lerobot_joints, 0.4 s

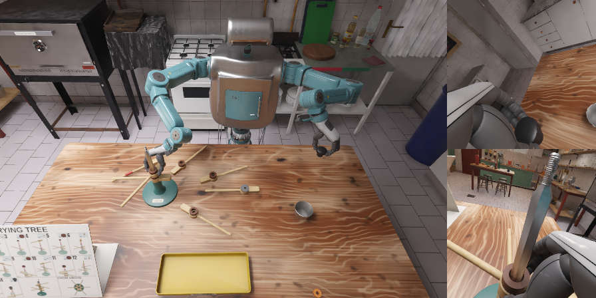R joints 111 34 -121 80 -113 93 -16, 614 -368 165, 44 -14 -89, -30 -95 0, 37, tips 15 18 124, 21 71 125, 4 69 125. L joints 107 50 -82 102 62 -115 102, 529 335 292, 0 0 -100, -50 -87 0, 33, tips 15 -22 124, 21 -71 125, 4 -69 125. Torso joints 291. Base. Camera 1215 3 979, -68 -7 -73, -11 99 0
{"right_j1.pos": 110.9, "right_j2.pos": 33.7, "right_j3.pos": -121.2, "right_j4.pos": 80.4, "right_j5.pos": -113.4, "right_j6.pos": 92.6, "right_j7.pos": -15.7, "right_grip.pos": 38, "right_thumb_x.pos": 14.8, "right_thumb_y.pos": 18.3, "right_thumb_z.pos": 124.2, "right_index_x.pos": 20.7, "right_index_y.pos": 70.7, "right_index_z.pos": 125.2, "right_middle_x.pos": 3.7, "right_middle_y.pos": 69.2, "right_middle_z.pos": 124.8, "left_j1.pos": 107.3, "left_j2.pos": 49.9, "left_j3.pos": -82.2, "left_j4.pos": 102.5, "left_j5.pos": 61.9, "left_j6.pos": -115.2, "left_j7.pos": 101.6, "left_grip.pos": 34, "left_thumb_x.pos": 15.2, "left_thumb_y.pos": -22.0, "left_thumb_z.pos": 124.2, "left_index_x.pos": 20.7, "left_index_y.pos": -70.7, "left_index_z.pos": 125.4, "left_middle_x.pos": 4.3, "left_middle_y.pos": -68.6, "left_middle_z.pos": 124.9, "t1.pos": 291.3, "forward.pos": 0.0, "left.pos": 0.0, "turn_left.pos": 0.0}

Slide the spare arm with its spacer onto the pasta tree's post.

{"right_j1.pos": 110.9, "right_j2.pos": 33.8, "right_j3.pos": -121.7, "right_j4.pos": 80.5, "right_j5.pos": -113.3, "right_j6.pos": 91.9, "right_j7.pos": -15.2, "right_grip.pos": 22, "right_thumb_x.pos": 15.0, "right_thumb_y.pos": 27.2, "right_thumb_z.pos": 123.3, "right_index_x.pos": 20.7, "right_index_y.pos": 65.6, "right_index_z.pos": 124.2, "right_middle_x.pos": 3.9, "right_middle_y.pos": 66.5, "right_middle_z.pos": 124.6, "left_j1.pos": 107.3, "left_j2.pos": 49.9, "left_j3.pos": -82.2, "left_j4.pos": 102.5, "left_j5.pos": 61.8, "left_j6.pos": -115.1, "left_j7.pos": 101.6, "left_grip.pos": 18, "left_thumb_x.pos": 17.3, "left_thumb_y.pos": -42.1, "left_thumb_z.pos": 119.1, "left_index_x.pos": 20.1, "left_index_y.pos": -56.5, "left_index_z.pos": 122.1, "left_middle_x.pos": 4.4, "left_middle_y.pos": -64.0, "left_middle_z.pos": 123.6, "t1.pos": 291.9, "forward.pos": 0.0, "left.pos": 0.0, "turn_left.pos": 0.0}
